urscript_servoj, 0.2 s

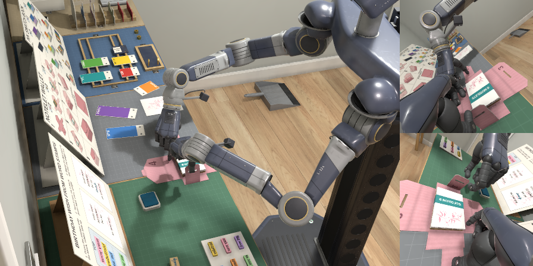R joints 38 59 -76 71 83 -65 -48, 549 -113 817, 0 -1 -100, 33 95 -1, 49, tips 15 3 125, 15 90 126, 6 44 75, -10 40 66, -22 39 60. L joints 28 56 -67 76 82 -68 -47, 518 10 864, 2 -13 -99, -16 98 -13, 17, tips 16 -25 106, 17 -70 108, 6 -43 75, -10 -40 66, -21 -39 60. Torso joints 546. Base. Camera 744 1200 2055, -16 -73 -66, -98 17 5
servoj([0.6581, 1.0298, -1.3277, 1.2308, 1.4404, -1.1350, -0.8387]) # right
rq_move(124) # right
set_thumb([0.015, 0.003, 0.125]) # right
set_index([0.015, 0.090, 0.126]) # right
set_middle([0.006, 0.044, 0.075]) # right
set_ring([-0.010, 0.040, 0.066]) # right
set_little([-0.022, 0.039, 0.060]) # right
servoj([0.4875, 0.9739, -1.1757, 1.3274, 1.4325, -1.1858, -0.8193]) # left
rq_move(210) # left
set_thumb([0.016, -0.025, 0.106]) # left
set_index([0.017, -0.070, 0.108]) # left
set_middle([0.006, -0.043, 0.075]) # left
set_ring([-0.010, -0.040, 0.066]) # left
set_little([-0.021, -0.039, 0.060]) # left
set_torso([0.546])
set_base([0.000, 0.000, 0.0000])

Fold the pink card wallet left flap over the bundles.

servoj([0.6454, 1.0319, -1.3374, 1.2190, 1.4285, -1.1350, -0.8292]) # right
rq_move(121) # right
set_thumb([0.015, 0.003, 0.124]) # right
set_index([0.015, 0.094, 0.126]) # right
set_middle([0.006, 0.043, 0.074]) # right
servoj([0.4918, 0.9740, -1.1738, 1.3281, 1.4354, -1.1904, -0.8226]) # left
rq_move(199) # left
set_thumb([0.016, -0.019, 0.107]) # left
set_index([0.017, -0.073, 0.108]) # left
set_ring([-0.010, -0.041, 0.066]) # left
set_little([-0.021, -0.039, 0.059]) # left
set_base([0.000, 0.000, 0.0001])
